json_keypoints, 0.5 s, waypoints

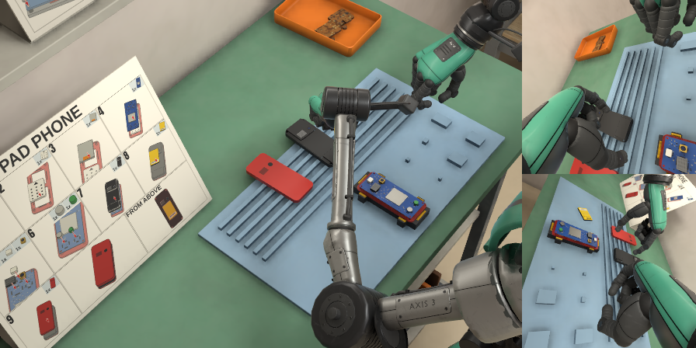R 405 -167 89, 0 1 -100, 43 90 0, 6, tips 17 32 106, 18 62 108, 6 43 74, -10 40 66, -21 39 59. L 489 7 87, -1 0 -100, -68 74 1, 45, tips 15 -6 124, 15 -88 126, 6 -43 74, -10 -40 66, -21 -39 59. Base. Camera -29 835 1180, 41 -48 -78, -77 -64 -1
{"right": {"points": [404.5, -167.2, 209.4, 398.9, -178.4, 89.4, 410.1, -154.8, 89.5], "thumb": [17.2, 31.6, 106.3], "index": [17.8, 62.3, 107.9], "middle": [6.4, 43.2, 74.1], "ring": [-10.1, 39.7, 66.0], "little": [-21.2, 39.2, 59.3]}, "left": {"points": [490.1, 6.6, 206.6, 467.7, 30.9, 86.8, 511.3, -16.7, 86.4], "thumb": [15.3, -6.0, 124.4], "index": [15.5, -87.7, 125.9], "middle": [6.4, -43.3, 74.0], "ring": [-9.5, -40.2, 65.8], "little": [-21.4, -39.4, 59.4]}, "base": [0.0, 0.0, 0.000]}

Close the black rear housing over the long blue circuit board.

{"right": {"points": [404.6, -167.3, 209.4, 399.0, -178.4, 89.3, 410.2, -154.8, 89.4], "index": [17.8, 62.8, 107.5], "middle": [6.4, 43.4, 74.1], "ring": [-10.2, 39.8, 66.0], "little": [-20.9, 39.1, 59.4]}, "left": {"points": [550.7, -3.7, 205.6, 544.4, 27.5, 85.4, 555.8, -36.3, 85.7], "thumb": [15.2, -5.3, 124.5], "index": [15.4, -87.6, 125.9], "middle": [6.4, -43.3, 74.1], "ring": [-9.5, -40.3, 65.6], "little": [-21.3, -39.5, 59.4]}, "base": [0.0, -0.1, 0.000]}
